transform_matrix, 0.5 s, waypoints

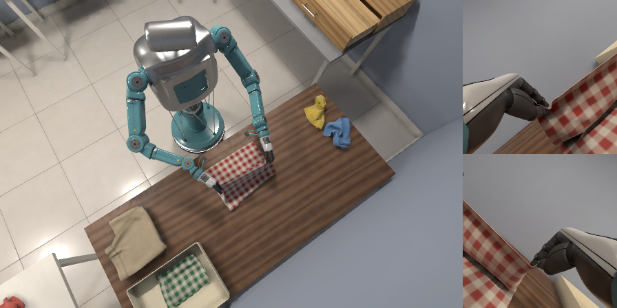R 690 -179 135, 66 21 -72, 71 15 69, 0, tips 10 49 121, 20 38 121, 4 52 128. L 700 131 133, 65 -24 -72, -71 14 -69, 0, tips 14 -41 124, 22 -48 125, 2 -49 125. Base. Camera 893 -249 1487, -24 16 -96, 56 83 0
right matrix: -0.254 0.710 0.657 0.690 0.966 0.153 0.208 -0.179 0.047 0.688 -0.725 0.135; gripper: 0.000; thumb: 0.010 0.049 0.121; index: 0.020 0.038 0.121; middle: 0.004 0.052 0.128
left matrix: -0.269 -0.713 0.648 0.700 -0.960 0.140 -0.244 0.131 0.083 -0.687 -0.722 0.133; gripper: 0.000; thumb: 0.014 -0.041 0.124; index: 0.022 -0.048 0.125; middle: 0.002 -0.049 0.125
base: 0.000 0.000 0.000

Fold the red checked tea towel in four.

right matrix: -0.249 0.737 0.628 0.616 0.967 0.157 0.200 -0.179 0.049 0.657 -0.752 0.081; thumb: 0.019 0.070 0.109; index: 0.018 0.027 0.114; middle: 0.005 0.036 0.119
left matrix: -0.267 -0.736 0.622 0.629 -0.960 0.149 -0.236 0.132 0.081 -0.660 -0.747 0.080; thumb: 0.020 -0.074 0.107; index: 0.018 -0.027 0.114; middle: 0.005 -0.039 0.119
